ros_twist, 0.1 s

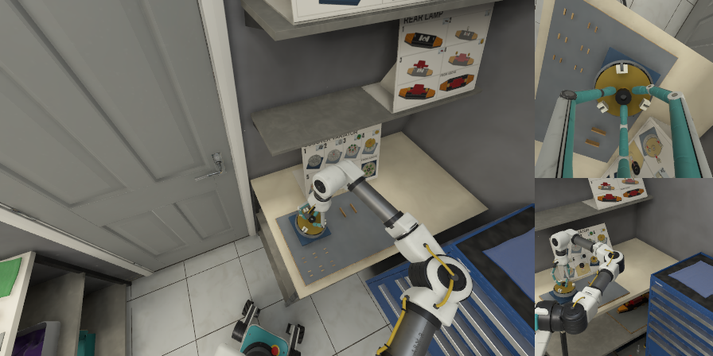R 593 -9 97, 1 1 -100, 75 66 1, 36, tips 0 -24 199, 21 12 199, -21 12 200. Base. Camera 185 23 919, 53 23 -82, 39 -92 0

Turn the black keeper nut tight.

twist: {linear: {x: -0.001, y: -0.002, z: -0.005}, angular: {x: 0.00, y: 0.00, z: 0.00}}
gripper: {position: 0.026}
thumb: {thumb_x: 0.000, thumb_y: 0.000, thumb_z: 0.000}
index: {index_x: 0.000, index_y: 0.000, index_z: 0.000}
middle: {middle_x: 0.000, middle_y: 0.000, middle_z: 0.000}
cmd_vel: {linear: {x: 0.000, y: 0.000}, angular: {z: 0.00}}
